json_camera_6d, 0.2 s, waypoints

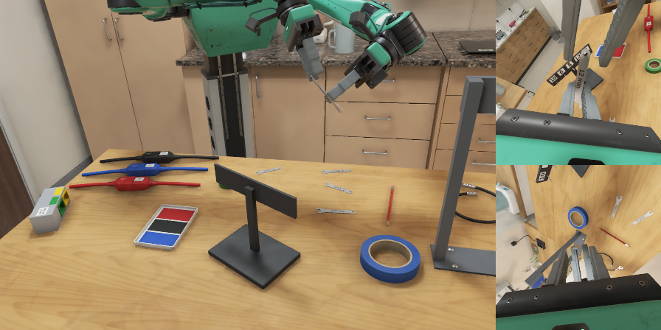R 140 -195 837, 32 94 -8, -6 10 99, 34. L 177 -146 834, -76 64 -11, -5 10 99, 12. Camera 1458, -8 -87 -49
{"right": {"position": [0.140, -0.195, 0.837], "rotation": [-0.946, 0.312, -0.085, -0.055, 0.103, 0.993], "gripper": 0.034}, "left": {"position": [0.177, -0.146, 0.834], "rotation": [-0.650, -0.759, 0.042, -0.053, 0.101, 0.993], "gripper": 0.012}}

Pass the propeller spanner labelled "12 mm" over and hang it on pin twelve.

{"right": {"position": [0.143, -0.182, 0.836], "rotation": [-0.947, 0.311, -0.084, -0.054, 0.102, 0.993], "gripper": 0.034}, "left": {"position": [0.177, -0.146, 0.834], "rotation": [-0.650, -0.759, 0.042, -0.053, 0.101, 0.993], "gripper": 0.000}}
